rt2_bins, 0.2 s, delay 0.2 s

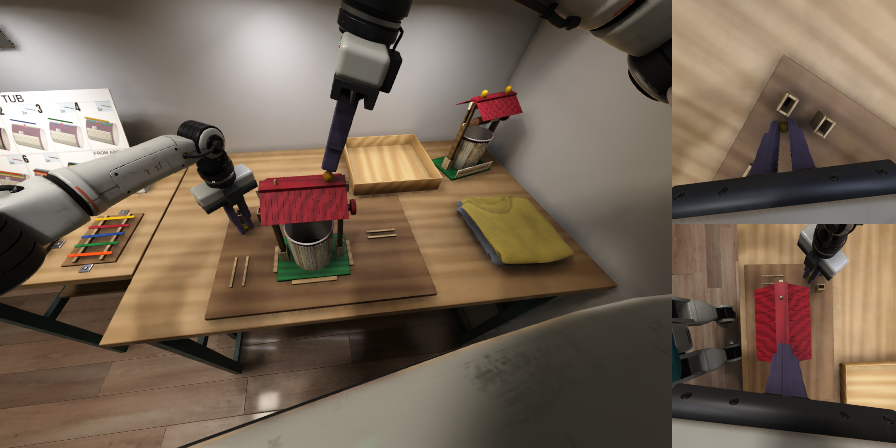R 442 -98 296, 8 23 -97, 94 -34 0, 0. L 588 112 28, 0 0 -100, 50 -87 0, 15. Base. Head -16 50. Camera 144 -21 510, 61 -18 -77, -28 -96 0

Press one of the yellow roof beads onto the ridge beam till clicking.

0 123 101 145 128 128 128 195 120 122 163 128 129 130 255 128 128 128 128 128
